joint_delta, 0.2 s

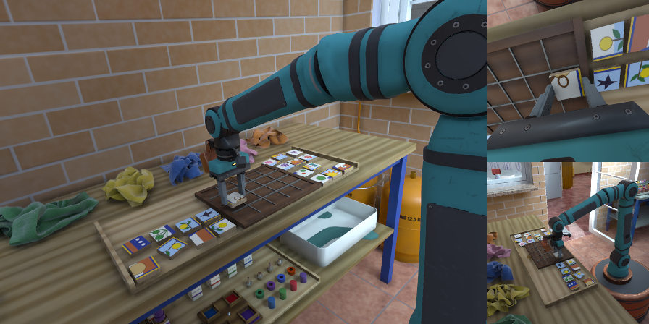R joints -2 -1 111 0 70 -3, 632 22 61, 0 0 -100, -9 100 0, 53. Camera -20 380 457, 79 -49 -37, -55 -83 -9

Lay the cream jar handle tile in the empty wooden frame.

R498500501499498505490
